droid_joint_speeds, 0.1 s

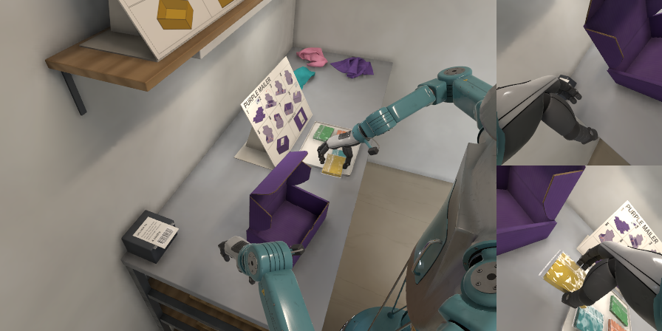R joints 71 68 -85 128 36 -60 65, 456 -256 891, 2 0 -100, 99 14 2, 62, tips 15 8 124, 21 84 125, 4 84 125. L joints 50 59 -45 114 53 -65 26, 517 263 933, 4 -1 -100, -94 34 -4, 70, tips 15 -5 124, 21 -89 125, 4 -89 125. Torso joints 298. Base. Camera 279 606 1667, 38 -62 -68, -86 -50 -2

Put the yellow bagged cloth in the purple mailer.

[0.02, -0.45, -0.16, 0.54, -0.39, -0.77, 0.63, 0.38, 0.000, 0.000, 0.000, 0.000, 0.000, 0.000, 0.000, 0.000, 0.000, 0.01, 0.01, 0.01, 0.01, 0.01, -0.01, 0.00, 0.27, 0.000, 0.000, 0.000, 0.000, 0.000, 0.000, 0.000, 0.000, 0.000, -0.006, 0.000, 0.000, 0.00]
